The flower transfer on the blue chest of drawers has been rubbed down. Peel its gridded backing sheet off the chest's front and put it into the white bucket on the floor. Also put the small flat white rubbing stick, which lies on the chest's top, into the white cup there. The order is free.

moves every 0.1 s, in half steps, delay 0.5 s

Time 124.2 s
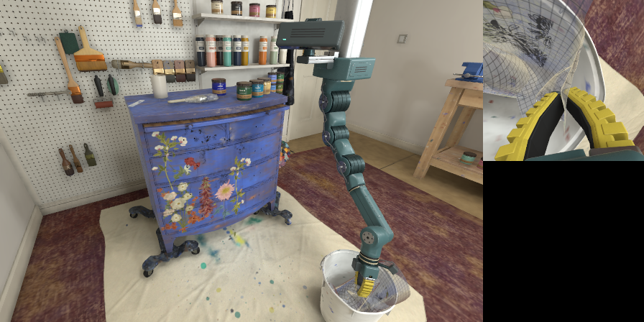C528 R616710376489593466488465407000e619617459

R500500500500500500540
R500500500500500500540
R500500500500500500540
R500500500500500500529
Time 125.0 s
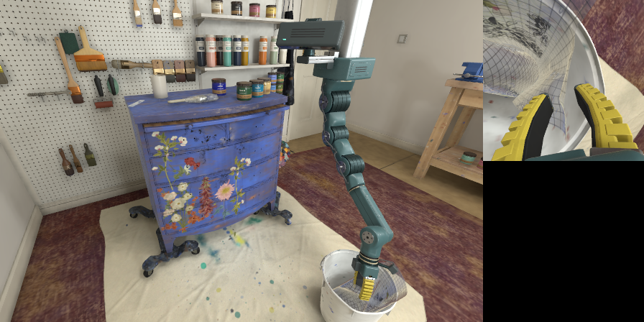C528 R615710376489593466488465407048e619617459

hold
hold
hold
hold
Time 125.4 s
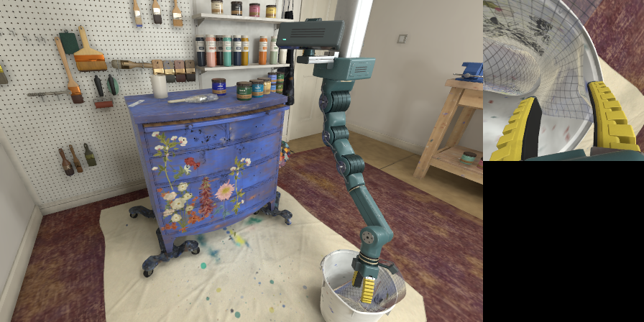C528 R615710376489593466488465407064e619617459

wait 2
R497486514
R495472529
R494466539
R494464535
R495460529500502500500
R493458528498508499500
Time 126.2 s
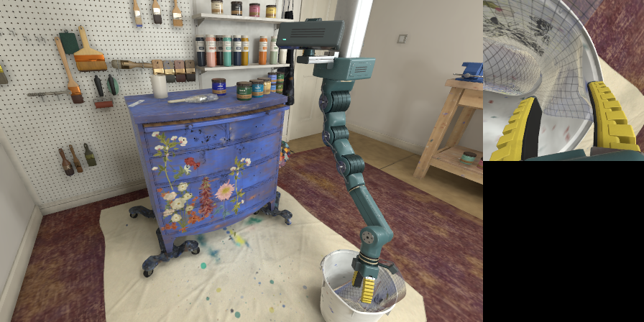C528 R615709376489593466488465407064e619617459

R488444528497518496500
R486430524496526494500
R487424518495530493500
R487424513495534491500
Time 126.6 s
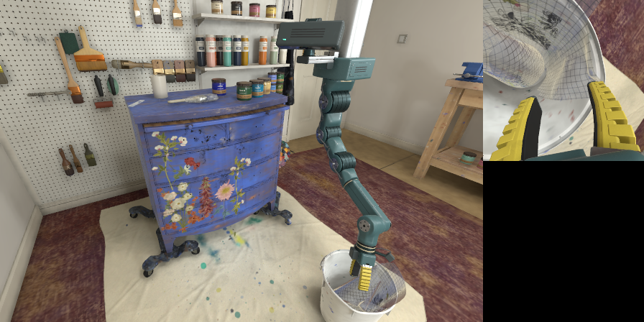C528 R614701384489593466487464407064e616619471

R487426513495534491500
R485424513495534493500
R484424514495534493500
R486424515495534491500
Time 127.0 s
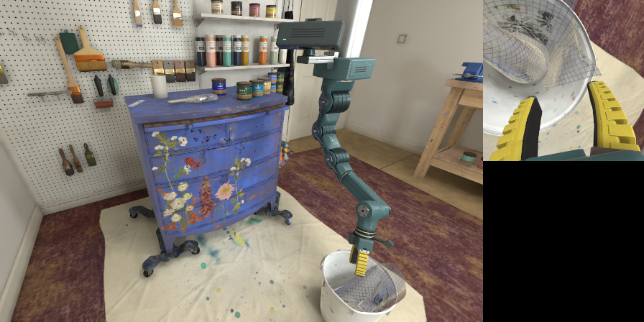C528 R612686390487592464470462412064e612619483

R486426515495534491500
R487430513495532493500
R491456509497520496500
R496486503501508498500
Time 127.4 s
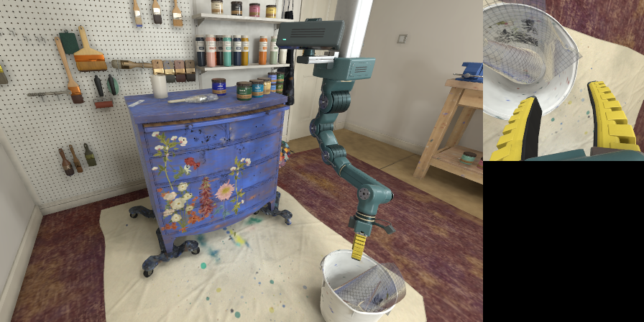C528 R609672392484592464450461423064e611617487

hold
hold
hold
R499496502
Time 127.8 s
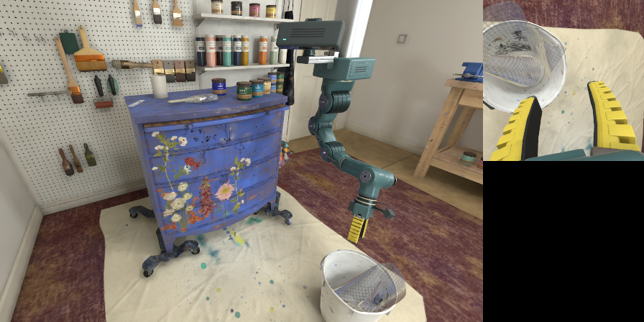C528 R606656396482591464431462438064e610615490

R500490500e499472502
R500482500
R500474500e499466502
R500470500e500466500
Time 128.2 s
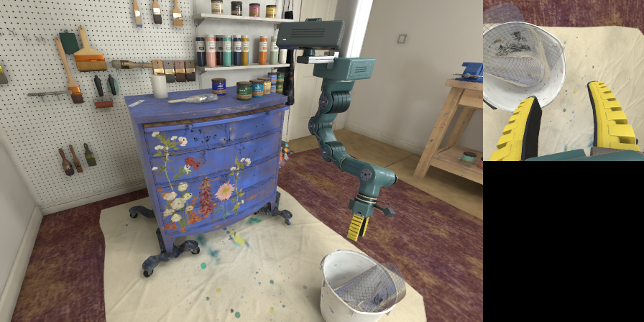C528 R606656396482592465430463439064e610614489

R501460498e500456500
R500456500e500454500
R500448500e500450500
R500446500e500450500
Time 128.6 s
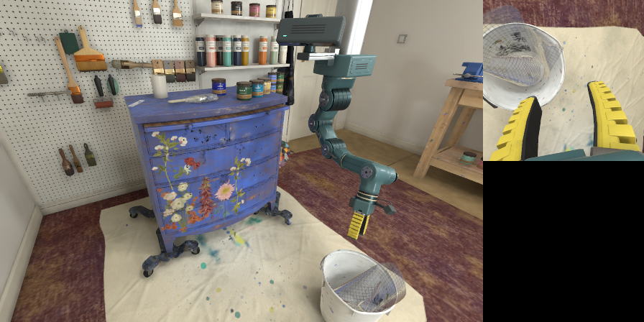C528 R606653396482592465430463439064e610610489

R500446500e501452498
R500450500e500454500
R500454500e500456500
R500458500e500458500
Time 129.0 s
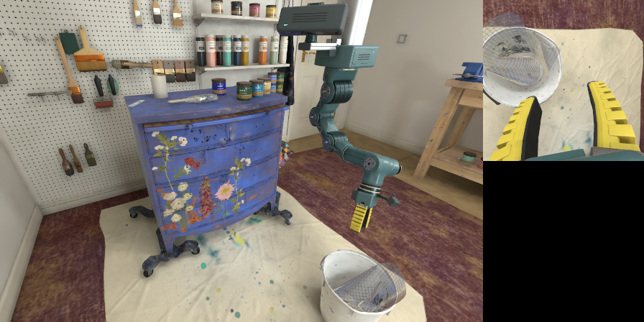C528 R606643396482592465430463439064e610602489

R500458500e500458500
R500458500e500458500
R500458500e500458500
R500460500e500458500
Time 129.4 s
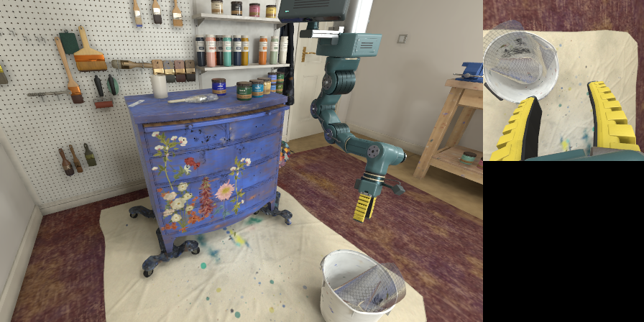C528 R606631396482592465430463439064e610589489

R500458500e500458500
R500458500e500458500
R500460500e500458500
R500458500e500458500
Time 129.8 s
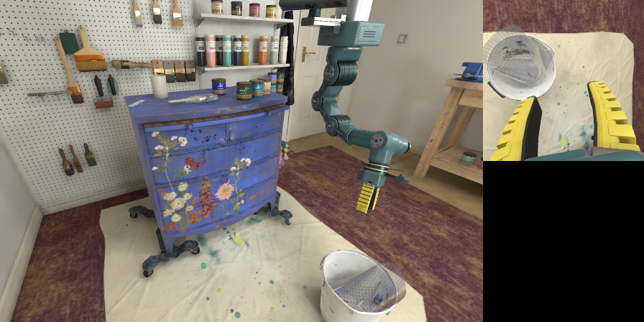C528 R606623396482592465430463439064e610582489

R500458500e500460500
R500460500e500462500
R500462500e500462500
R500462500e500462500
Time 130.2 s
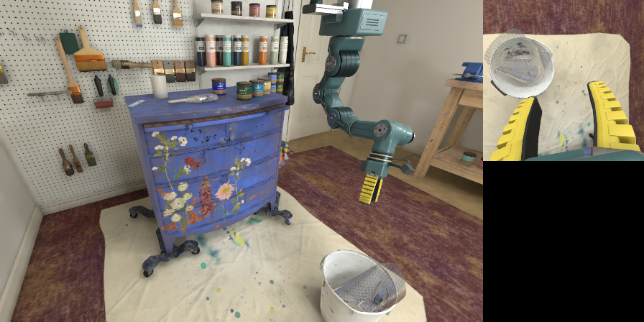C528 R606613396482592465430463439064e610570489

R500462500e500462500
R500464500e500462500
R500464500e500462500
R500464500e500462500
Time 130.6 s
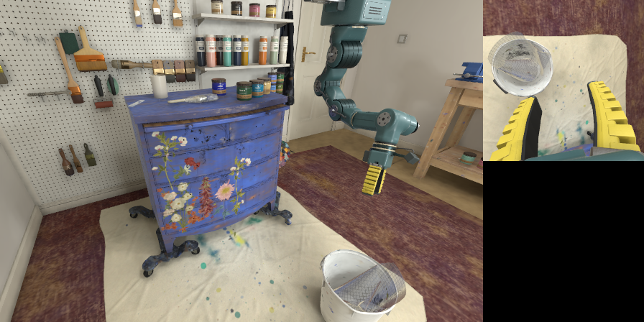C528 R606605396482592465430463439064e610564489

R500462500e500462500
R500460500e500462500
R500464500e500464500
R500466500e500464500
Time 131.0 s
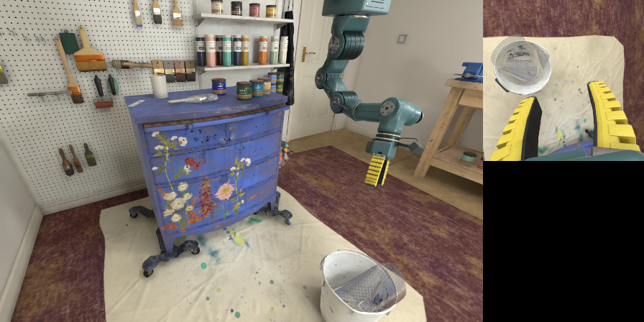C528 R606596396482592465430463439064e610553489

R500466500e500464500
R500462500e500464500
R500464500e500466500
R500466500e500466500
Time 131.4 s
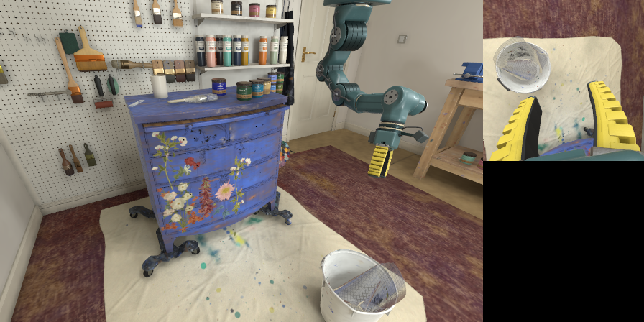C528 R606588396482592465430463439064e610547489

R500468500e500466500
R500466500e500466500
R500468500e500466500
R500472500e500466500
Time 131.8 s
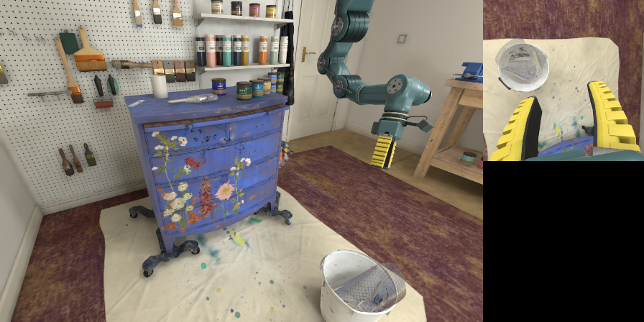C528 R606581396482592465430463439064e610539489

R500478500e499470502
R500486500e500482500
hold
R500498500
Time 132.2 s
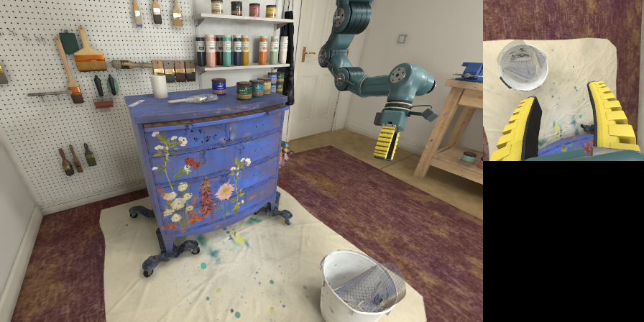C528 R606573396482592465430463439064e610532489

Re500498500
hold
hold
R480504530500516500465
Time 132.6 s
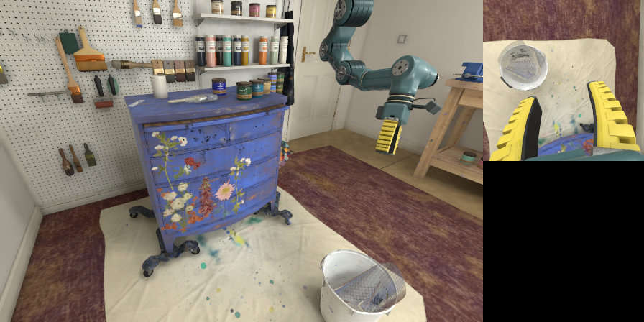C528 R606570396482592465430463439064e610526489

R463508562498532499500
R452512579498538499500
R455510574497538501500
R456510572497538501500
